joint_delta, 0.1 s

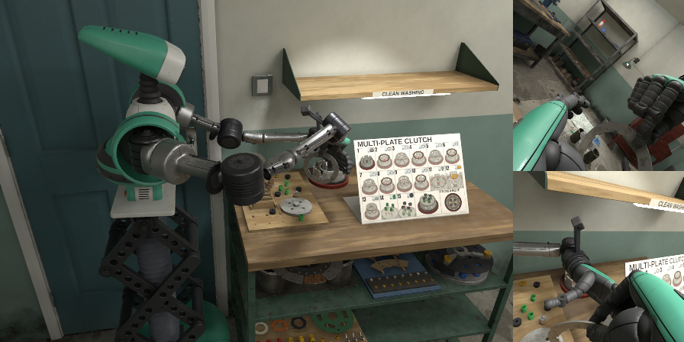R joints 93 48 -81 84 122 -56 -10, 548 -84 287, -19 41 -89, 69 70 18, 0, tips 15 41 124, 16 53 126, 6 45 62, -10 43 56, -22 42 51. L joints 60 8 -34 44 118 -74 1, 569 -56 241, -60 -79 -7, -80 60 -1, 96, tips 15 33 109, 21 -127 111, 4 -127 112, -12 -127 108, -29 -121 88. Torso joints 314. Base. Camera 143 -1204 801, 15 88 -44, 99 -17 0

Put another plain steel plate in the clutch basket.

R501496502492498499497500t503512496i502489496m500499500r500499500l500500500 L500501500502500501501500i500501499m500500500l499498497 B500500500
